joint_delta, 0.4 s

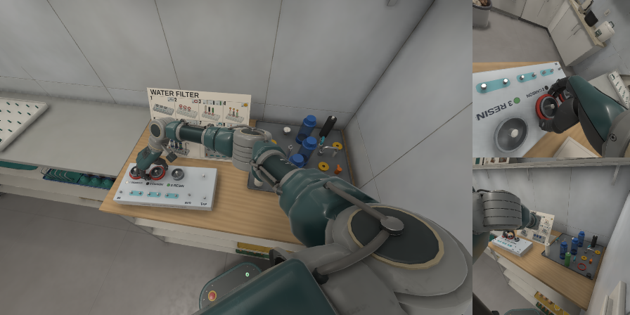R joints 58 9 -73 50 90 -58 -67, 595 87 71, 5 -2 -100, -6 100 -2, 57, tips 15 9 124, 24 80 125, 7 81 125, -10 43 56, -22 42 50. Torso joints 816. Base. Head -27 56. Camera 119 -34 725, 50 -25 -83, -45 -89 0

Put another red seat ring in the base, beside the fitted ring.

R493491502479500505484485t500511499i500496499m499494499r500500500l501499501 B500500500 E500500
